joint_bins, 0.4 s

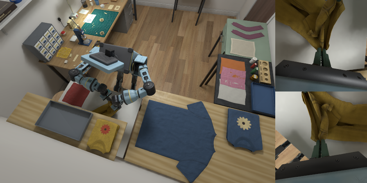R joints 142 13 -98 102 101 -80 22, 468 13 96, 9 5 -99, 91 -42 6, 4. L joints 147 35 -108 101 108 -76 -54, 532 145 97, 3 -10 -99, -90 42 -7, 4. Torso joints 284. Base. Camera 891 562 1382, -41 -20 -89, -30 95 -7

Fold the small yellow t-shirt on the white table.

131 144 133 124 122 129 66 12 139 129 129 135 125 137 182 14 129 128 128 128
